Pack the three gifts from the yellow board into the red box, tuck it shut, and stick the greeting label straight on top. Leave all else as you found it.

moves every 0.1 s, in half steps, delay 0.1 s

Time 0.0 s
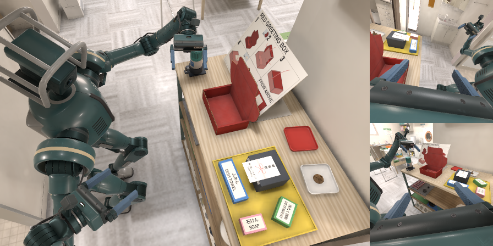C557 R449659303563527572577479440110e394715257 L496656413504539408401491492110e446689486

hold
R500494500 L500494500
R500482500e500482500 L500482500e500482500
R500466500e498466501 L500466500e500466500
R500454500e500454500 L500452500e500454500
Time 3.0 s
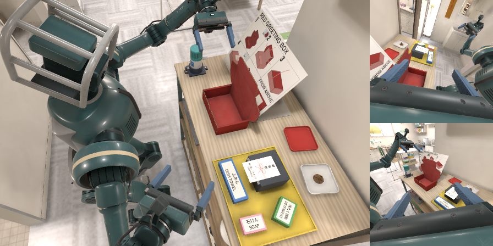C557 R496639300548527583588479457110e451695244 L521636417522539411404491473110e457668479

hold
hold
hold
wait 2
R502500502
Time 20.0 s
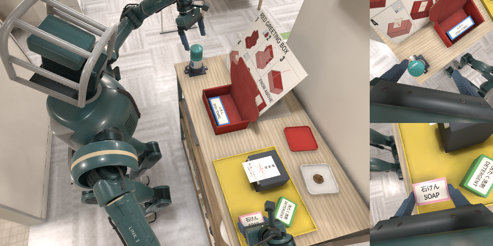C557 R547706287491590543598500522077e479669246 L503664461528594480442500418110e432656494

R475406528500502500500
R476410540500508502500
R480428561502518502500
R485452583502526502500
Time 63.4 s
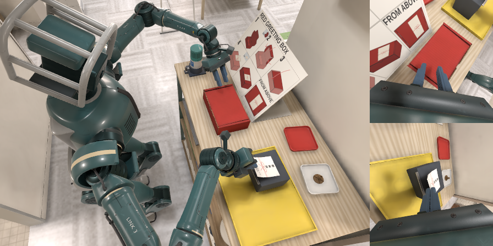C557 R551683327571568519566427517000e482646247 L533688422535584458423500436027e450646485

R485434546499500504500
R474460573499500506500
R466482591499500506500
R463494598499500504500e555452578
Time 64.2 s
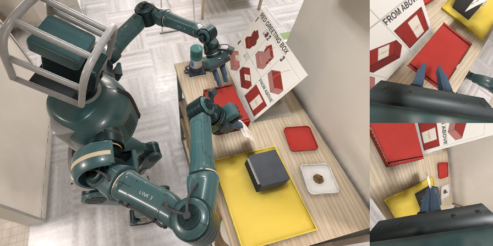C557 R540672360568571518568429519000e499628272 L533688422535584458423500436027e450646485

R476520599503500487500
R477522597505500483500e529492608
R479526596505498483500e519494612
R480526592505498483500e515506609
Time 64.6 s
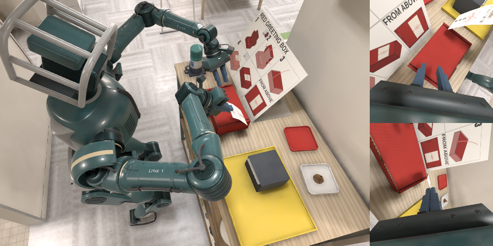C557 R534677384576561520559421516000e508626301 L533688422535584458423500436027e450646485

R483524585505500483500
R487518564503500487500
R491512543502500491500
R496506519
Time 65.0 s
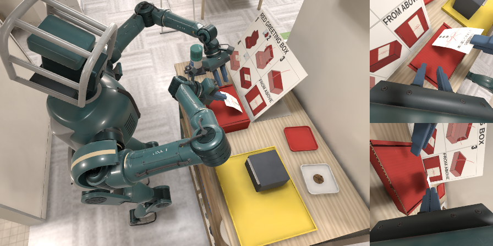C557 R531681399582553522551415514000e509628319 L533688422535584458423500436027e450646485

R499502506
hold
R500500500500498500500
hold
R500502498
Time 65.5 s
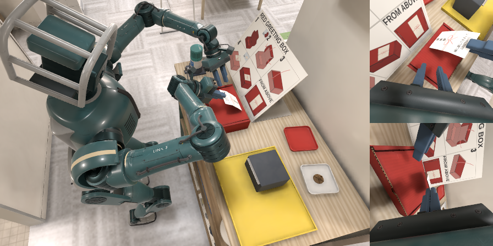C557 R530681400582553522551415514000e509629319 L533688422535584458423500436027e450646485

R497514496501500496500
R495528497503500493500 L502500498
R491538496502498491500 L508502488502500502500
R487542497502500491500 L517500476
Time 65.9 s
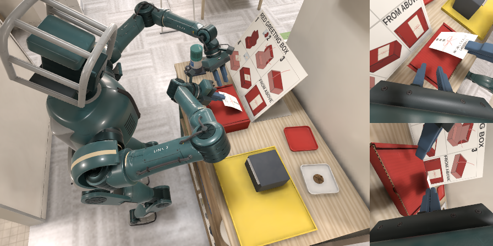C557 R530685399584550523548413513000e510632321 L534688422535584458423500436027e451646484

R489542496501500494500 L528498457502502502500
R491540498501500494500 L535498444505502503500e552484454
R493536497 L540500437505500503500e556480445
R493532497501500496500 L540504437505500503500
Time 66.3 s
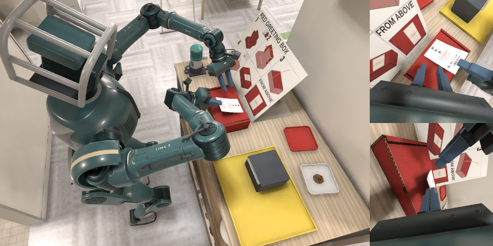C557 R528693399586545524544411512000e511636324 L539688414533585460423500436027e459645478

R494530499501500496500 L535520444505502503500
R494526499501500496500 L527538453505502503500
R498514498 L515550472504500501500
R498504498 L504552489
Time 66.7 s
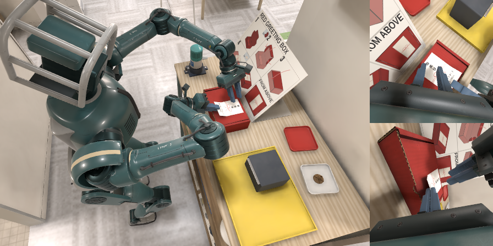C557 R527699398587542524541409511000e511640327 L546692402530588462422500437027e469644467

L500542498500500500500
L500528500
L500514500
hold
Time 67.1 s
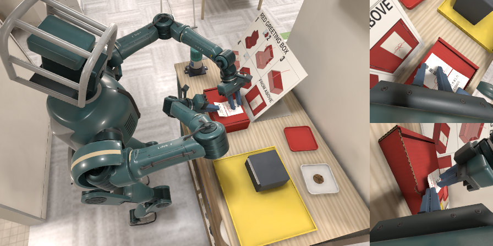C557 R526700398587542525540409511000e511640327 L547700400530588463422500437027e470648466

hold
R500500500500500500516
hold
hold
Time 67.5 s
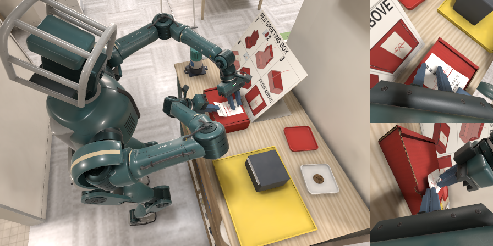C557 R526700398588542525540409511004e511641327 L547700400531588463422501437027e470648466

hold
hold
R498502500
R500498500
R502496502
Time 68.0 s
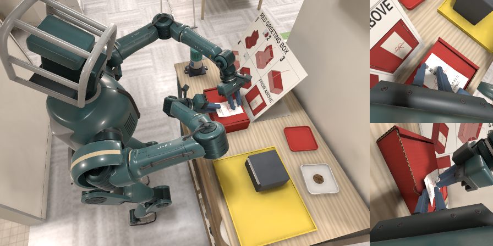C557 R527699398588541524540409511016e511640327 L547700400531588463422501437027e470648466

R496494499499500504500
R483494495498500509500
R476490493497500513500e497482495
R478484494495500515500
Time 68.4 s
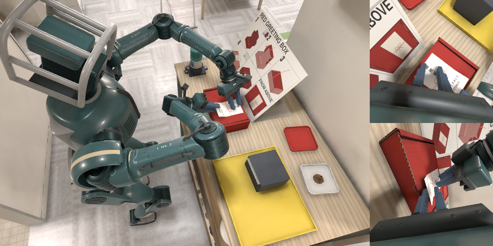C557 R525698398586544524543410512016e511639326 L547700400531588463422501437027e470648466

R487478488494502522504
R501470475495504526500
R513470454495506526511
R522480428497510523500
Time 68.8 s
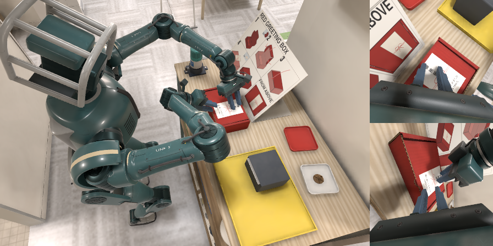C557 R522693395579558521556418515020e511634320 L547700400531588463422501437027e470648466

R526490411498514519510
R527494406497516517500
R526494411497516517509
R525494415497514515500
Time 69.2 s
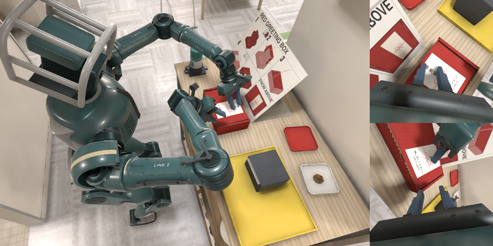C557 R528690375570570512570429510043e510632296 L547700400531588463422501437027e470648466

R522494430497512513503e480494435
R515496452498508509500
R509498474499504504500
R505500487498502502500
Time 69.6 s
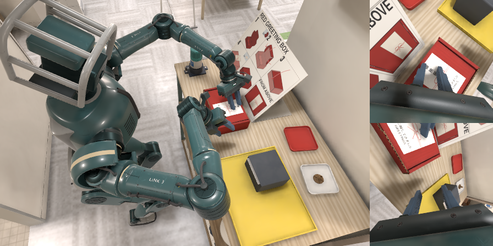C557 R531689362565576506576435506050e507632286 L547700400531588463422501437027e470648466

hold
hold
hold
L496496499
L487484497
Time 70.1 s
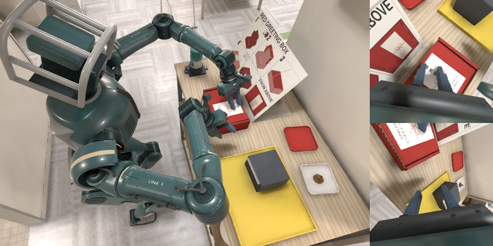C557 R532689361564576505576436506050e506632284 L547700400531588463422501437027e470648466

L468484492
L453498489
L465514491
L487520497
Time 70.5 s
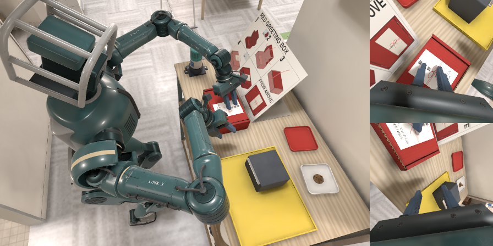C557 R532689361564576505576436506050e506632284 L541699399530588463422500437027e468646468

L498516498
L498504500
L494492499500500502500
L483480495
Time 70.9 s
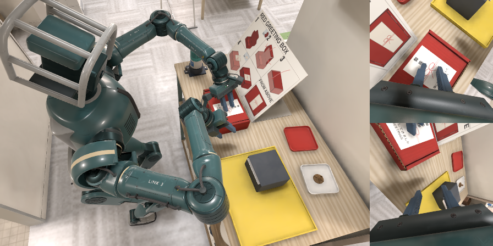C557 R532688361564576505576436506050e506632284 L539701398531588463422501437027e467647469

L463484489
L448502486
L459518490
L483522497
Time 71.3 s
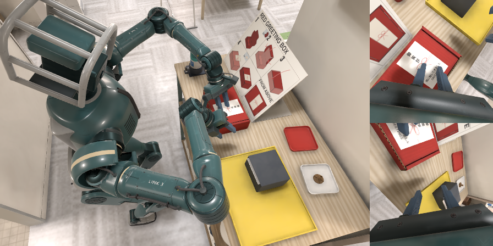C557 R532689361564576505576436506050e506632284 L532699396530588464422500437027e465645472

L498516498
hold
hold
L500490500e500488498
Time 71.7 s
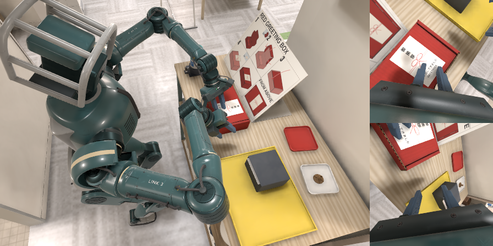C557 R532689361564576505576436506050e506632284 L530701396530588464423501437027e464645472

L498472500500498502507
L488454509500490500500
L473448518500480500515
L465450528500470500500
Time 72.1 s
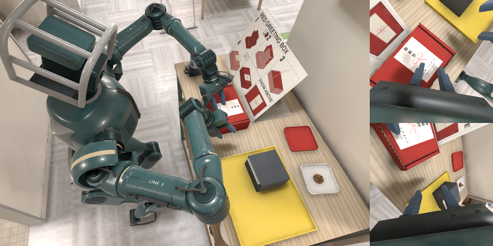C557 R532689361564577505576436506050e506632284 L528694397532588465426500433038e463642473

L459458531500466500508
L457464531500464500500
L456464532500466500507
L457466529500468500500
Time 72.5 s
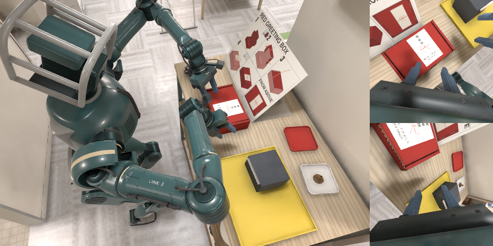C557 R532689361564577505576436506050e506632284 L518684405541588475448500415058e453633480

L463470526500470502500
L472478520500476502500e475478507
L482484514500484500500e480480504
L491492508e490492502
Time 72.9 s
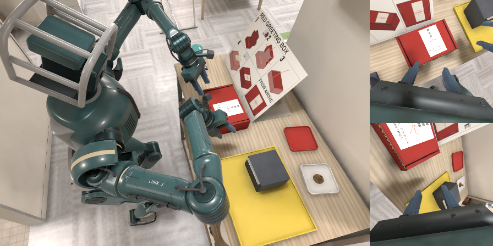C557 R532689361564577505576436506050e506632284 L512680409544588483463500407058e448630482

L496498501500498502503
hold
hold
hold
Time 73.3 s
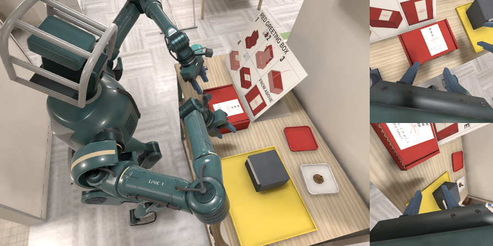C557 R532689361564576505576436506050e506632284 L511679409544588484465500406061e447628482

hold
hold
hold
hold
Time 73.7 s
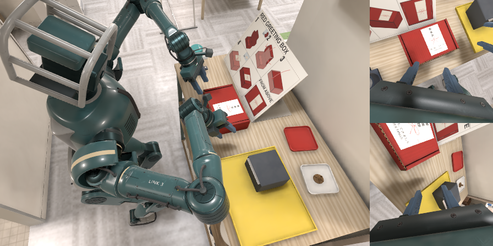C557 R532689361564576505576436506050e506632284 L511679409544588484465500406061e447628482

hold
hold
hold
hold
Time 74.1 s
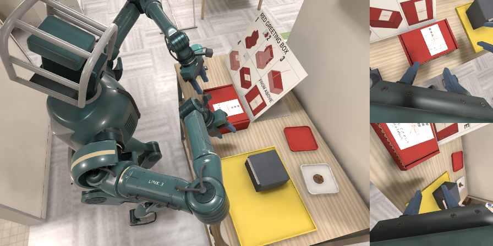C557 R532689361564576505576436506050e506632284 L511679409544588484465500406061e447628482

done
